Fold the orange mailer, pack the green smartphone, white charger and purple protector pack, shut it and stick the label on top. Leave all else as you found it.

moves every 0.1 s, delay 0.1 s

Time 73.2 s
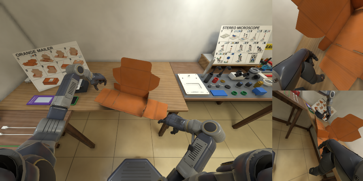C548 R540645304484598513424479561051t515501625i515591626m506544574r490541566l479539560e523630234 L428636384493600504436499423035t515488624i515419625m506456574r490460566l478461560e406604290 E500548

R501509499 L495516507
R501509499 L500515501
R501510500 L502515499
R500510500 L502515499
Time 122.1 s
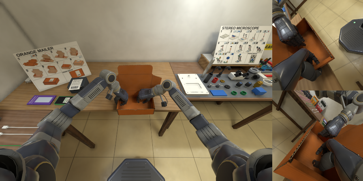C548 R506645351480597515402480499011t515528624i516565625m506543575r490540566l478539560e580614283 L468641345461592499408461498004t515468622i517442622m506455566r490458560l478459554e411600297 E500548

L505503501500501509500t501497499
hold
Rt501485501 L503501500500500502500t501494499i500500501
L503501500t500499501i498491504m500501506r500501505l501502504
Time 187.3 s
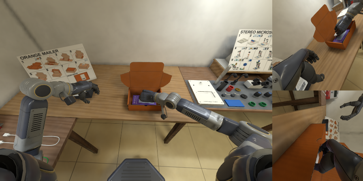C548 R512639358493567574400493498022t514520624i515568625m506545563r490543556l478542551e603598276 L437606334508599512447514417053t515487624i521419625m504420625r488418621l472416609e394614258 E500548

Rt500499500i500501500
Rt500498500i500502500
Rt500497500i500503500
Rt500496500i500504500
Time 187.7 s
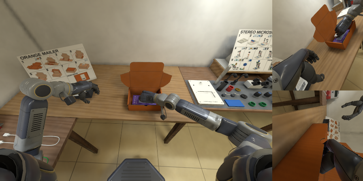C548 R512639358493567574400493498026t514517624i515570625m506545563r490543556l478542551e603598276 L437607334508599512447514417053t515487624i521419625m504420625r488418621l472417609e394614258 E500548

Rt500490500i500513500m500499505r500500503l501498502
Rt501493500m500498507r500499504l500499503
Rt501496500m500498507r500498507l501498505
Rt501500500m500500506l500499503
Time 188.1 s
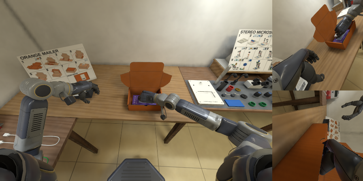C548 R512639358493567574400493498039t515510624i515583625m506543570r490541562l478540555e603598276 L437607334508599512447514417053t515487624i521419625m504420625r488418621l472416609e394614258 E500548

Rm500500505r500500503l501498503
Rr500500502l501499503
Rr500500502
hold
Rr500499501l500500501
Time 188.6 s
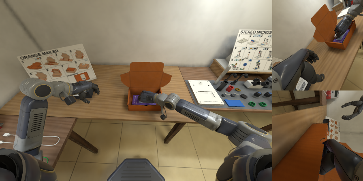C548 R512639358493567574400493498038t515510624i515583625m506543574r490540566l479538559e603598276 L437607334508599512447514417053t515487624i521419625m504420625r488418621l472417609e394614258 E500548

Rr500499501
hold
hold
R501500499
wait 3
Lt500501500i500499500
Lt500506501i499492501m500511495r500507499l500502500
Lt500515501i497487501m501526481r500526489l503517498
Lt501517500i495480499m502533462r501537469l506538484
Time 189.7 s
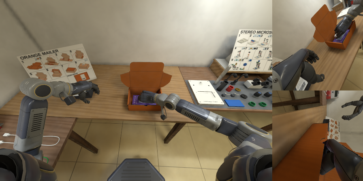C548 R512639358493567574400493498038t515510624i515583625m506543574r490540566l479538559e603598276 L437607334508599512447514417055t514491625i520414626m504426622r488422621l472418609e394614258 E500548

Lt501517498i496483497m502523458r502533455l506541462
Lt500512497m501511470r502516458l504526457
Lr501504476
Lm500501495
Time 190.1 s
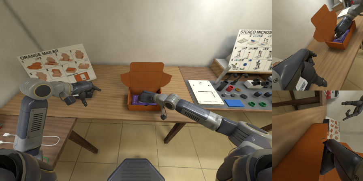C548 R512639358493567574400493498038t515510624i515583625m506543574r490540566l479538559e603598276 L437607334508599512447514417068t515510623i516398625m506456577r490460571l479462569e394614258 E500548

Lt500501500l501500497
R500498499 Lt500494501i499501500r500500499l500499496
R500482497 L504497503504505499500t500483502i499510500
R500463496 L508493508507511498500i499510500
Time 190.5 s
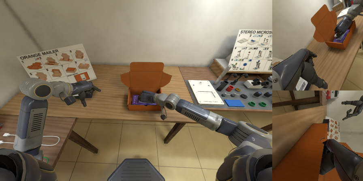C549 R512636358493567574400493498038t515510624i515583625m506543574r490540566l479538559e603597276 L437606335509599514444517419061t515505624i515403626m506456574r490460566l479461560e394614257 E500548

R500469496e500499500 L506494507506510498500t500487500
R500487498e491520492 Lt500489500i500508499
Re484532487 L501499500t500498500i500501500
Re481533486 Lt501494500i501507500m500500499r500499499l500499499
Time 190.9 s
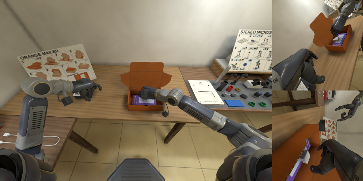C549 R512628357493567574400493498038t515510624i515583625m506543574r490540566l479538559e601603273 L439605337512598518438522425041t515491624i515414625m506456574r490460566l479461560e394614259 E500548

Re478531486 Lt500497500m501500500r500499500
Re476529487 Li500504500
Re474527488 Li500502500l501500500
R500499499e473525489 Lt500494500i500507500m500500499r500500499l501500499
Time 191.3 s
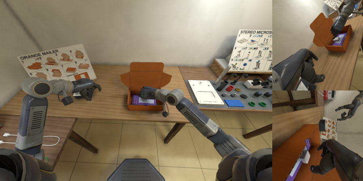C548 R512629357493567574400493498038t515510624i515583625m506543574r490540566l479538559e590616267 L439605337512598518438522425036t515488624i515418625m507456574r490459566l479460559e394614259 E500548

R500497499t500503500i500498500e474521491 L500499499501501500500t500501500i500501500m499500500r500501500l500501501
R505481498t500504500i501496500l500501500e488507500 L504496503504506499500t500495500i500506500m499500499r500500499l500501500
R511464496499500501500t500502500i500498500e506492510 L508493509508512498500t500502500i500498500m500500501r500500501l500500501
R524463496496499505500t500505500i501495500 L511492512510515498500i500498500
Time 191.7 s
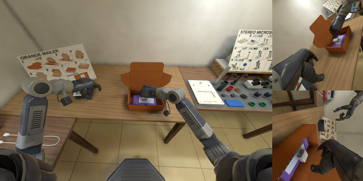C548 R515619356492568573400491497034t515513624i515580625m506543574r490540566l479539559e586620267 L442603340517596524429529435031t515485625i515422626m506456574r490460566l479461559e395614260 E500548

R538470498492497509500t499500500i500501500 L511491512510515497500
R546475499491496510500t500499500i500501500 L511491511510516497500
R548478499491497510500t500498500 L510491511510516497500
R548479499491497510500 L510491512510515497500
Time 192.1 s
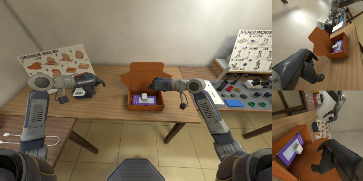C548 R534608355478574563403476495034t515513624i515580625m506543574r490540566l479539559e593614266 L446599346528590533418540459034t515487625i515419626m506456574r490460567l479461560e396613264 E500548

R547479499491497511500 L510492512510515497500
R547478500491497511500e517482503 L510493512510516497500
R548479500491497510500e518479506 L510493512510516497500
R548479500491496510500e515479508 L510493512510515497500
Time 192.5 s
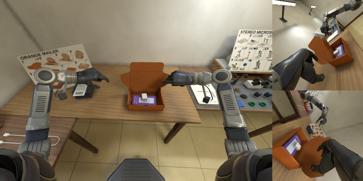C549 R552600355465577553408462494034t515513624i515580625m506543574r490540566l479539559e600607267 L451596351539584537414547482034t515487625i515419626m506456574r490460567l479461560e397611271 E500548

R545480501491496510500e513478511 L510494513510515497500
R534484507493494509500 L511494516510515497500
R519488515497491508500e504474526 L513495519510516496500
R502493523502488506500e497474532 L517496525509516495500
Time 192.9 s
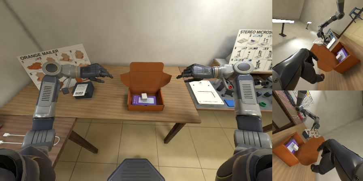C548 R566593357449575542415448489034t515513624i515580625m506543574r490540566l479539559e604597274 L456593358552576539416553510034t515487625i515419626m506456574r490460567l479461560e399607281 E500548

R491498527506487504500 L520498530509516496500
R484501530507486504500 L521500533509516496500
R481501530507486504500 L521502531508515495500
R478506518505491502500 L521506519505509496500
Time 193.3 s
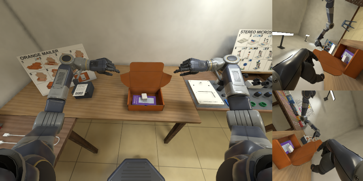C549 R560593370435567536424444467034t515513624i515580625m506543574r490540566l479539559e596586292 L466593372566567533425556537034t515487625i515419626m506456574r490460567l479461560e408596297 E500548

R478511505 L521511506
R479514498501500500500 L520513498e507506500
R480514498 L520514497e506507499
R479515499 L520516498e508507500
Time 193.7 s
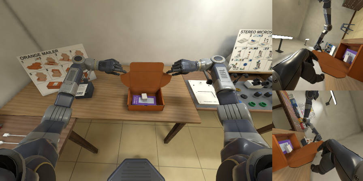C549 R551598372434566536425444463034t515513624i515580625m506543574r490540566l479539559e592590293 L476598373568566532427556539034t515487625i515419626m506456574r490460567l479461560e412598298 E500548

R480515500499501500500 L520515499500499500500
R487509498496506500500 L513509498496494500500
R495502495492512501500 L504502495492488500500
R499499493490516501500 L500499494490485499500
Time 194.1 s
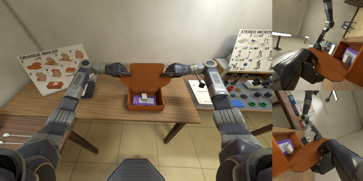C549 R545603371438569538422442478035t515513624i515581626m506543574r490540566l479539559e592597289 L481603372564569535423558526035t514487624i515419626m506456574r490460567l479461560e414603295 E500548

R500499494490516501500 L500499494490484499500t501500500
R500499495490516502500 L500499495490483498500
R499500494491517503500 L500500494491483497500
R498500493491517503500 L500500494491483497500
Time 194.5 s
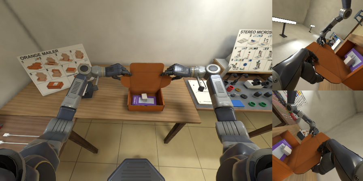C549 R545603370445572541421438503035t513513624i516582626m506543574r490540566l479539559e594605279 L481603371557572539421562501035t514487624i516418626m506456574r490460567l479461560e412611286 E500548

R497499493492517504500t502500500 L501500493492483497500t503500500i499501500e495512482
R497499493492517504500t503500500 L502500493492483497500t503499500
R497500493492517503500i499499499e501512479 L502500493492483496500t502495500i499505500m500500499r500500499l500500499
R497500494493517504500e500512479 L502499494493482496500t502491499i500509499m500500497r500500497l500500497
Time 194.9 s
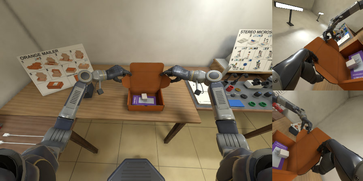C549 R544603367452575545429436530034t513513624i516581625m506543574r490540566l479539559e594612269 L482603369550575543428564474033t513486624i516419626m506456574r490460566l479461560e410616279 E500548

R496500494495518504500t504500501e496514479 L503499494494482496500t502493499i500507499l501500497
R495500494495518504500i498501500 L504499493495482496500t502497500i500502500m500500497r500500497
R495500494495518505500t505499501 L505499493496482495500t502500500i499498500m500500497r500500497l501499498
R495500494496519505500i499502501 L506499494496482496500t502501500i499497500m500500497
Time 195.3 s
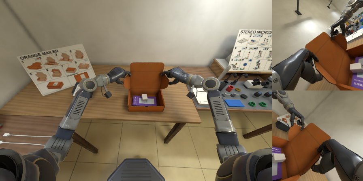C549 R543603366460576551444435552033t514514625i515580625m506543574r490540566l479539559e591618261 L483603367542576550442565451027t512483624i516426625m507456570r490460563l479460556e413621272 E500548

R495500495497519504500t505498500 L506499495496481496500t503501500r500499498
R494500495498518503500 L506499495497481497500t503501500i500496500m500500501r500499500
R493500496498519502500 L506499495499481498500t503501501r500500501l500501501
R493499496499519502500 L506500496499481498500t503502501i500495501m500500502r500500502l500501502
